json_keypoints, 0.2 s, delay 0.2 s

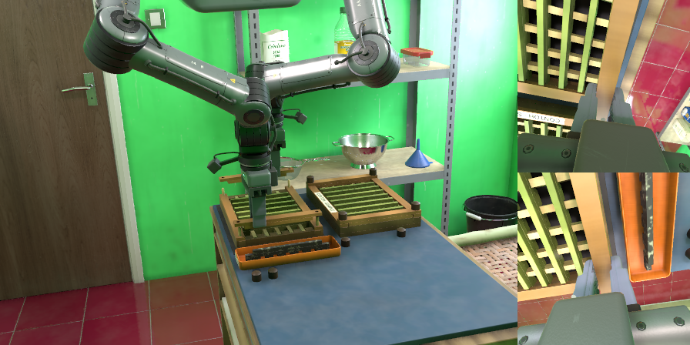R 266 -41 81, 0 0 -100, 100 -1 0, 19. L 15 55 102, 0 0 -100, -100 -3 0, 19. Base. Camera 1414 -254 594, -93 18 -33, 21 98 -5
{"right": {"points": [265.3, -40.4, 201.0, 246.0, -40.4, 81.0, 285.1, -40.7, 81.1]}, "left": {"points": [15.2, 54.3, 221.7, -4.1, 54.1, 101.6, 35.0, 55.3, 101.7]}, "base": [0.0, 0.0, 0.000]}

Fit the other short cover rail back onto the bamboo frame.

{"right": {"points": [265.9, -40.5, 201.5, 256.2, -40.4, 81.5, 276.4, -40.6, 81.6]}, "left": {"points": [8.0, 52.6, 202.4, -1.8, 53.1, 82.4, 18.3, 53.0, 82.4]}, "base": [0.1, 0.0, 0.000]}
